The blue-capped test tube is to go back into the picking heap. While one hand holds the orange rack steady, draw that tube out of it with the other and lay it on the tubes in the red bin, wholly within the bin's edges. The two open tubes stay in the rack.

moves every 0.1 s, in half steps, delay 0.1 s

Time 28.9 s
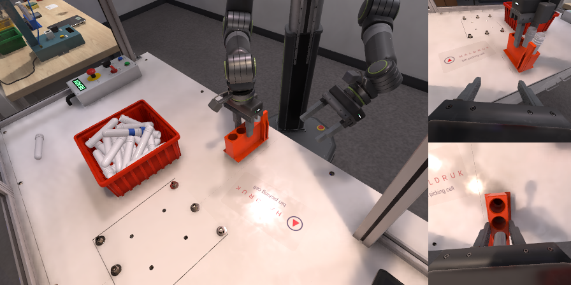C548 R503638381500600500431500573037e506591454 L551635372420557480476500597080e617593452

R440496548500452500500
R440498548500452500500
R441498547500452500500
R441496547501452502500
R441496549501450502500
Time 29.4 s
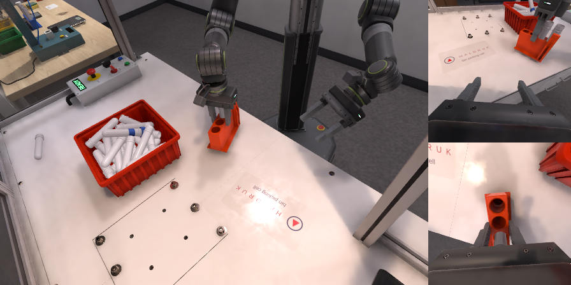C548 R484639394500600499404501529037e489592469 L551635372421557480476500597080e617593452

R441496549500450500500
R442496548500452500500
R441494549501452502500
R441496549501452502500
R444498547501454502500
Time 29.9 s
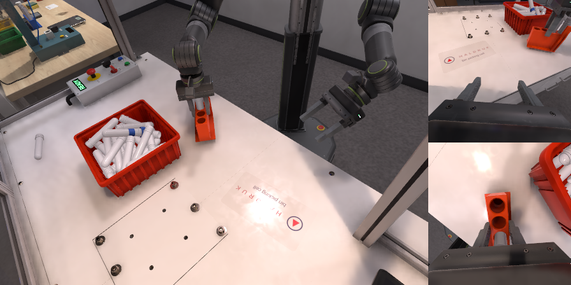C548 R467639407500600500402500483037e475587482 L550635372421557480476500597080e617593452

R450504542500460500500
R460510534500466500500
R472510527501476502500
R485504518501486502500
R495500507
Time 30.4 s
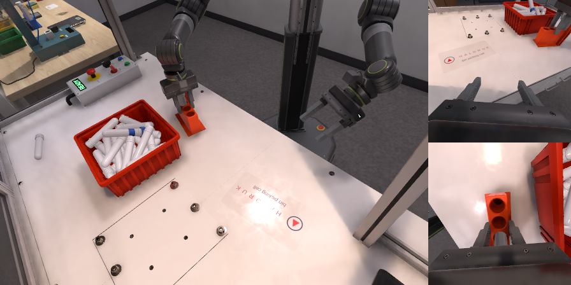C548 R456641416500600500411500454037e468583488 L550635372421557480476500597080e617592452

R499500503500498500500
hold
hold
hold
R501496502
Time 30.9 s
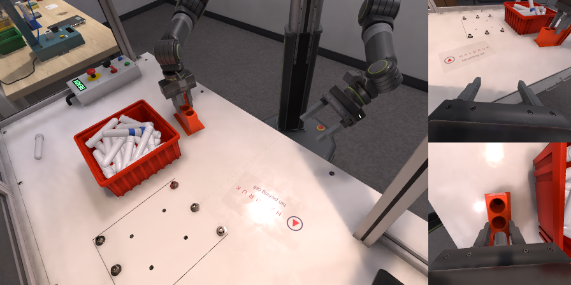C548 R455641416500600500413500451037e468583489 L551635372421557480476500597080e617592452

hold
hold
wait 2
R504498503500500500526
hold
hold
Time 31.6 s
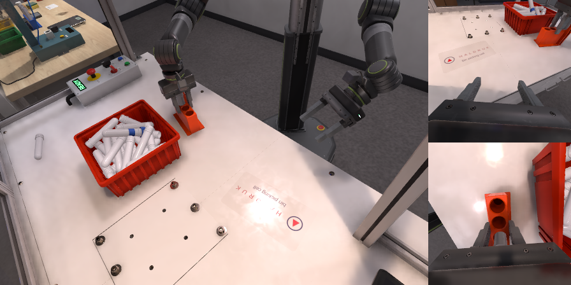C548 R455641416500600500413500451037e468583489 L551635372420557480476500597080e617592452

hold
hold
hold
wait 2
R501496502
R501492502
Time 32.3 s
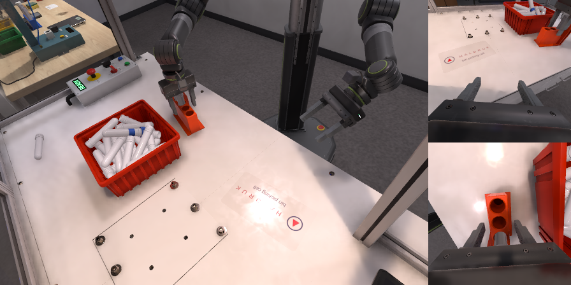C548 R455641416500600500413501451063e468583489 L551635372421557480476500597080e617592452

R501482502
R504466503
R504452503
R502442503
R501436502
